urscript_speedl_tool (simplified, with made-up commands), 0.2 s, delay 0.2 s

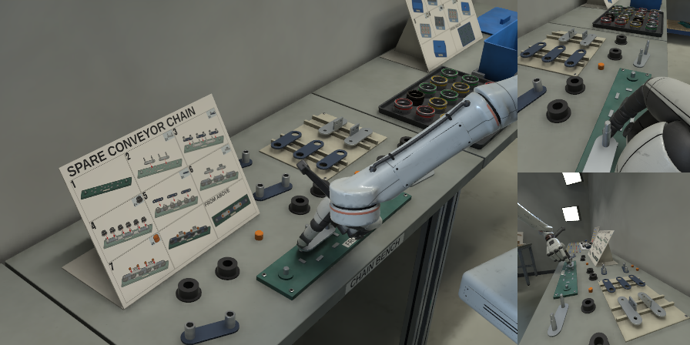R 158 907 1202, -40 86 32, 64 1 77, 58, tips 21 12 177, 21 118 178, 9 64 89, -15 61 79, -31 59 72. Base. Camera 968, 2 54 84, 100 -3 0

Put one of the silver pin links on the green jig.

speedl(in_tool([0.001, -0.004, 0.001, 0.03, 0.00, 0.03]), a=5)
rq_move(175)
set_thumb([0.000, 0.000, 0.000])
set_index([0.000, 0.000, 0.000])
set_middle([0.000, 0.000, 0.000])
set_ring([0.000, 0.000, 0.000])
set_little([0.000, 0.000, 0.000])
set_base([0.000, 0.000, 0.00])
